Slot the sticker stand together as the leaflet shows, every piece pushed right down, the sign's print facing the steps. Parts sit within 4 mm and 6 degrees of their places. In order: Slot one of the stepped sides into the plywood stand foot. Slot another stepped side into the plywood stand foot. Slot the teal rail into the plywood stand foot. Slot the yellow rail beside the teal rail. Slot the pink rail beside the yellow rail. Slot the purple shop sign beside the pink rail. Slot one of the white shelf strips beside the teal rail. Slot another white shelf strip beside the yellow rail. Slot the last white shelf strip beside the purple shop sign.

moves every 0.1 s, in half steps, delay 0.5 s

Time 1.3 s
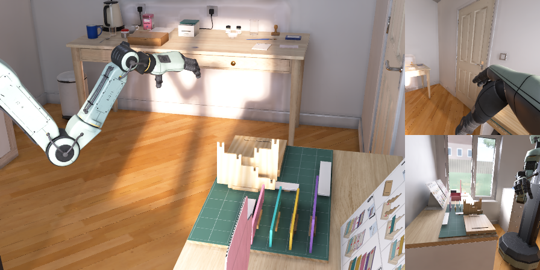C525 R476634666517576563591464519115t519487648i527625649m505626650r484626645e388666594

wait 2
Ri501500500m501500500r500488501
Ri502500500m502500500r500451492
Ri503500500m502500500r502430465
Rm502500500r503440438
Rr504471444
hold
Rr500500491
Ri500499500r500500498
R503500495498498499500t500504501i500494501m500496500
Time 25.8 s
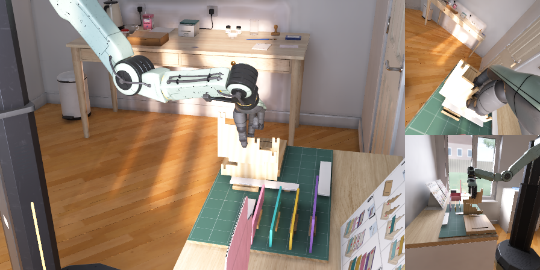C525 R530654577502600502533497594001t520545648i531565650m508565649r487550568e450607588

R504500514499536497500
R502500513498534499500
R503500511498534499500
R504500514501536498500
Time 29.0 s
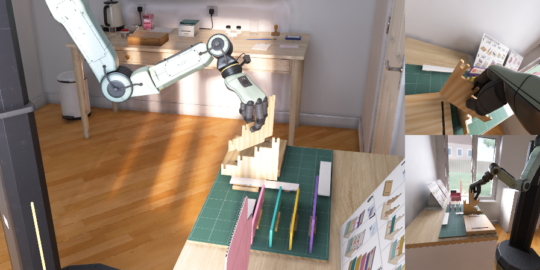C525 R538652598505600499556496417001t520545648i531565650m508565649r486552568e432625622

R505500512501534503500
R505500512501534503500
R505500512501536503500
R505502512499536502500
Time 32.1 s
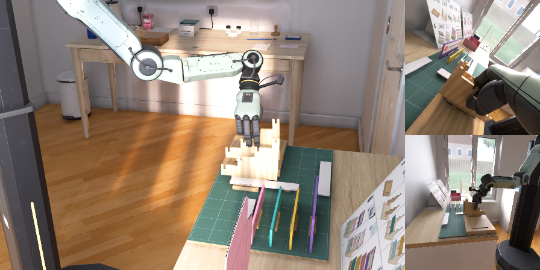C525 R539670607506599490474492404001t520545648i531565650m508565649r486552568e455611631

R507508499502500505500
R503508499501500503500
R501508498
R500506500
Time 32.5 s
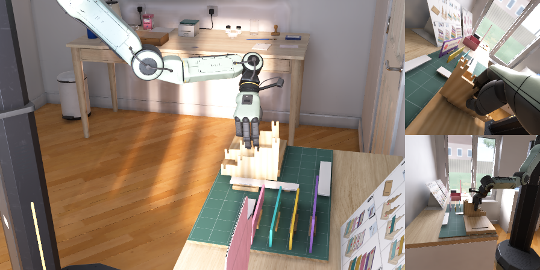C525 R539672607504599490474491404001t520545648i531565650m508565649r486552568e456610631

R500506500
hold
hold
R500504500t501507498i499496499m500497499
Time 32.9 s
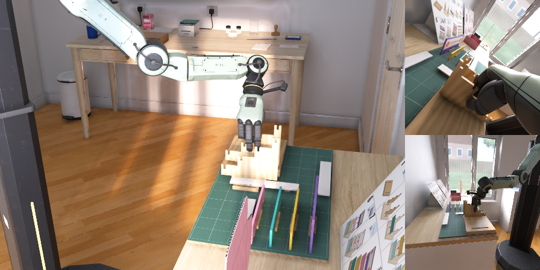C525 R540674607499600491474491404001t520545648i531565650m508565649r486552568e460606631

Rt501500500i500500501m500499500
R500502500t500499500i500501500m500501500
hold
R500500500t500500499i500501499m500501500
R500496500t500499500i500502500m500501500
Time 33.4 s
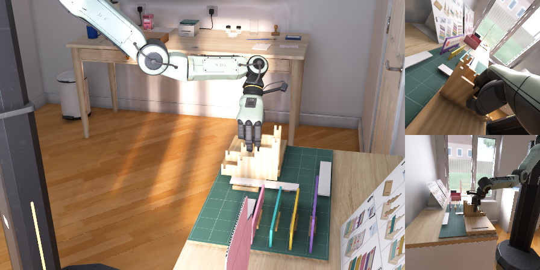C525 R540675607499600491474491404001t520545648i531565650m508565649r486552568e460606631

R498494499t500495500i500506500m500506500r500500501
R498492499t500491500i500509500m500509500r500498505
R497486501498500495500t500493500r501497508
R495476502497500489500t500497500r501497508
R486468504495500484500r500499506
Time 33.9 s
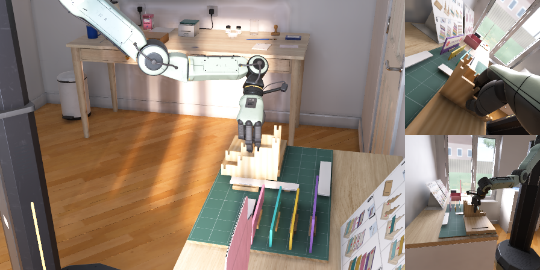C525 R540675607499600491474491404004t519543648i531567650m508567650r486552568e460606631

R479460505495500479500t500500501m500501500r500500504
R478460504497500476500
R478462500496500478500
R482470491501500489500r500500501
